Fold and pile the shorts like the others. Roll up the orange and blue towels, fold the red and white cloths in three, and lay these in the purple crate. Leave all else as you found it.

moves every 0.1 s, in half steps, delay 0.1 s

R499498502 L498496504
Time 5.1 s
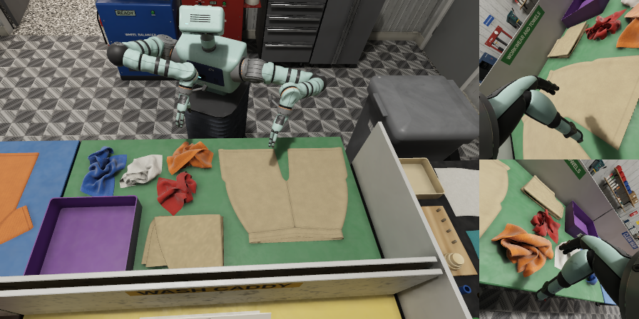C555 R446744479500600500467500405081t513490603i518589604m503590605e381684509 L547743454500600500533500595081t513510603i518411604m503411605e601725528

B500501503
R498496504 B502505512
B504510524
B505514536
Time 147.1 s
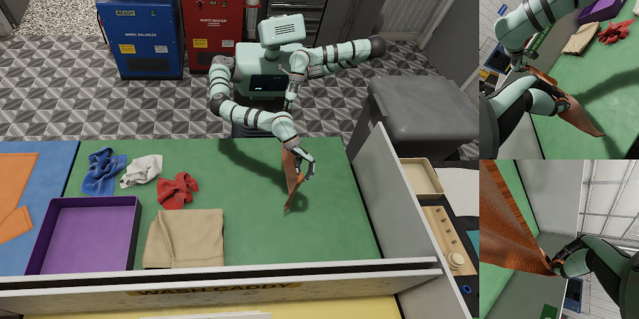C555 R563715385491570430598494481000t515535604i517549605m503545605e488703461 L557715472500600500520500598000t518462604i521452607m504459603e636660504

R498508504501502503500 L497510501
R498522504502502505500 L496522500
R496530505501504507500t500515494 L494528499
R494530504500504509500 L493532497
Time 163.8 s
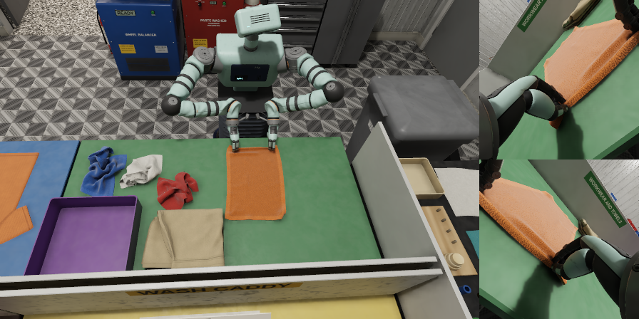C555 R505784469501598481507481402000t513537602i518548605m504547604e432728483 L549784472501598481493519598000t514465603i517452605m503454604e609706492

R500468496514500502500 L500468496515500501500
R501470494517500501500 L499468493517500501500t501484493i499514494m501505498
R501472489518500500500 L501470487517500501500
R501474485520500500500 L501474485519500502500
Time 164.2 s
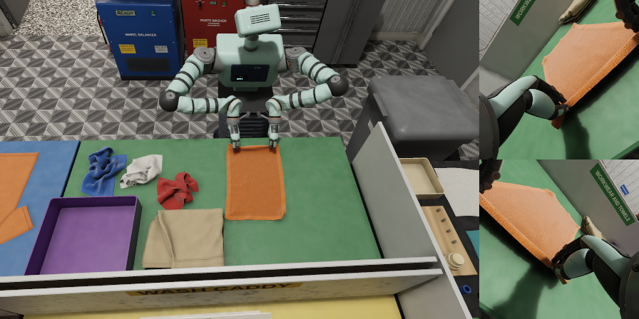C555 R505778468500600493507493401000t513537602i518547604m504547604e431721483 L549778470501600493493507599000t514465603i518453605m504454604e612699495

R500476480519500502500 L500478480520500500500
R501478474520500500500 L503478475522500501500
R501480470522500501500i499489496 L503480470522500501500
R503482466522500501500 L501482465522500501500
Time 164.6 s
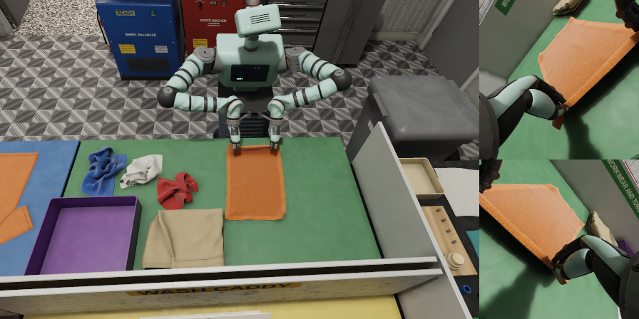C555 R505774463499600508507508401000t513537602i518547604m504547604e430716484 L549774466500600508493492599000t514465603i517453605m504454604e614694497

R504486464522500501500t502514494 L502486463522500501500
R503492466522500501500m500495498 L503494466522500501500
R500498467522500501500 L502500468521500503500
R502504468520500500500i499489496 L502504468521500503500
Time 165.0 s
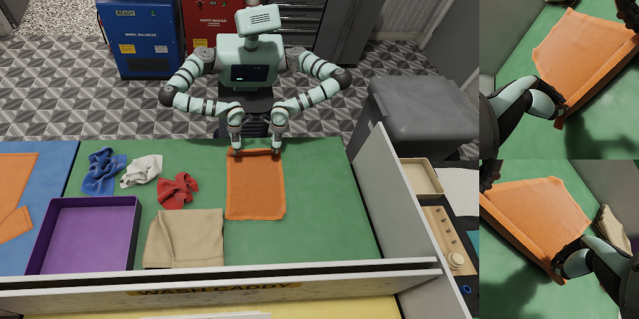C555 R506771456498597525507525403000t513537603i518546604m504547604e432714483 L550771459499597525493475597000t514465603i517453605m504455604e613694497

R501510470520500500500m500494497 L501508470520500500500
R500512471520500500500 L502512472520500500500i500514494
R500514471519500502500t502514493 L502512472519500502500
R501514474517500501500i500491496 L501514474517500501500
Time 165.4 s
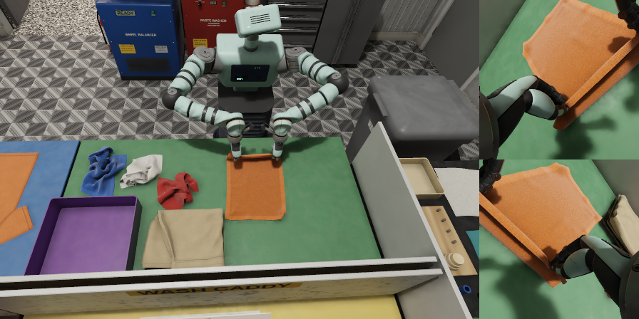C555 R506773449498591540506540409000t512538602i517543604m503547605e436717481 L550773452497591540493460591000t514465604i518453605m504455604e610698494

R502514477515500501500 L502516477515500501500t500483492
R501516478514500502500 L503518479515500501500
R500518480513500501500 L502518481513500501500
R501518485511500501500i498492496 L501518483511500501500
